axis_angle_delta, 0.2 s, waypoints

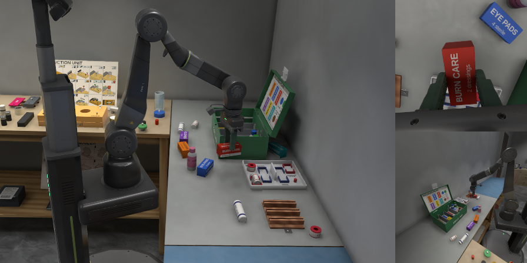R 445 -153 968, 0 -1 -100, 9 100 -1, 39. Base. Camera -279 -1318 1642, 41 81 -42, 90 -43 4

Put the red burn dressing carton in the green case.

position: 4.3 4.0 0.5; rotation: 0.17 -0.06 -0.98 2.5; gripper: 3.5
base: 0.0 0.0 0.0
